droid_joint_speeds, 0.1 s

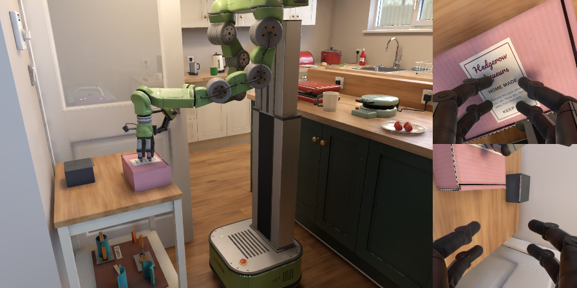R joints -15 -38 32 109 0 -56 32, 505 -136 980, 84 3 -54, 54 2 84, 62, tips 18 -39 147, 18 39 147, -18 39 147, -18 -39 146. L joints -17 11 49 34 36 -112 120, 572 47 900, 4 0 -100, -41 -91 -2, 32, tips 19 24 147, 18 -24 146, -18 -24 147, -18 24 146. Torso joints 800. Base. Camera 836 1347 1394, -39 -86 -33, -91 42 -3

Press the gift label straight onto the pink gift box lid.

[0.01, 0.02, 0.00, -0.02, 0.01, 0.00, -0.01, 0.51, 0.000, 0.000, 0.000, 0.000, 0.000, 0.000, 0.000, 0.000, 0.000, 0.000, 0.000, 0.000, -0.02, -0.08, -0.02, 0.05, -0.04, 0.07, -0.01, 0.74, 0.000, 0.000, 0.000, 0.000, 0.000, 0.000, 0.000, 0.000, 0.000, 0.000, 0.000, 0.000, 0.000, 0.000, 0.000, 0.00]
